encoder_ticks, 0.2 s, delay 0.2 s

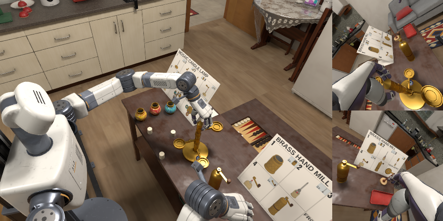R joints 78 49 -44 98 61 -99 35, 600 -291 311, 0 0 -100, 100 0 0, 96, tips 15 -12 123, 21 106 124, 4 106 125, -13 107 122, -28 104 102. L joints 87 35 -70 76 90 -72 -11, 660 132 235, 0 1 -100, -63 78 1, 34, tips 15 -22 124, 24 -71 125, 7 -71 125, -10 -40 62, -22 -40 55. Torso joints 584. Base. Camera 360 -503 1044, 15 68 -72, 98 -21 0
2938,2604,1549,3167,2743,924,2441,96,15,-12,123,21,106,124,4,106,125,-13,107,122,-28,104,102,3038,2442,1257,2917,3068,1232,1921,34,15,-22,124,24,-71,125,7,-71,125,-10,-40,62,-22,-40,55,584,0,0,2048

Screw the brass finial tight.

2942,2602,1549,3164,2744,921,2439,96,15,-12,123,21,106,124,4,106,125,-13,107,122,-28,104,102,3075,2423,1190,3057,2739,1114,2642,33,16,-23,124,24,-71,125,6,-71,125,-10,-40,66,-21,-39,58,582,0,0,2048
